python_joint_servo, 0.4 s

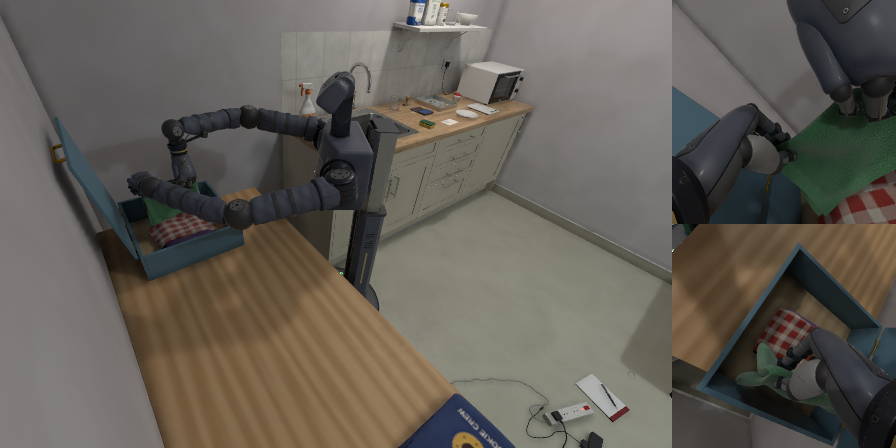R joints 99 7 -96 49 107 -90 -77, 631 -64 981, 23 -43 -87, -41 77 -49, 4, tips 12 32 125, 22 50 125, 5 52 126, -13 48 122, -27 49 110. L joints 81 18 -76 48 119 -37 -48, 761 11 982, 28 -40 -87, -49 72 -49, 3, tips 18 -34 125, 22 -53 127, 4 -51 127, -13 -48 122, -28 -49 110. Torso joints 638. Base. Camera 253 1101 1690, -16 -77 -62, -99 13 9
right.servo_j([1.725, 0.119, -1.675, 0.848, 1.873, -1.575, -1.339])
right.gripper.move(0.004)
right.move_thumb(0.012, 0.032, 0.125)
right.move_index(0.022, 0.050, 0.125)
right.move_middle(0.005, 0.052, 0.126)
right.move_ring(-0.013, 0.048, 0.122)
right.move_little(-0.027, 0.049, 0.110)
left.servo_j([1.415, 0.308, -1.330, 0.840, 2.076, -0.638, -0.837])
left.gripper.move(0.003)
left.move_thumb(0.018, -0.034, 0.125)
left.move_index(0.022, -0.053, 0.127)
left.move_middle(0.004, -0.051, 0.127)
left.move_ring(-0.013, -0.048, 0.122)
left.move_little(-0.028, -0.049, 0.110)
torso.move(0.638)
base.move(0.000, 0.000, 0.000)

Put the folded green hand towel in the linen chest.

right.servo_j([1.700, 0.109, -1.699, 0.913, 1.853, -1.520, -1.275])
right.gripper.move(0.000)
right.move_thumb(0.022, 0.080, 0.099)
right.move_index(0.018, 0.025, 0.112)
right.move_middle(0.005, 0.037, 0.118)
right.move_ring(-0.013, 0.047, 0.122)
left.servo_j([1.360, 0.381, -1.334, 0.927, 2.108, -0.594, -0.882])
left.gripper.move(0.000)
left.move_thumb(0.021, -0.080, 0.098)
left.move_index(0.018, -0.024, 0.111)
left.move_middle(0.005, -0.036, 0.118)
left.move_ring(-0.013, -0.047, 0.122)
base.move(0.000, 0.000, -0.001)
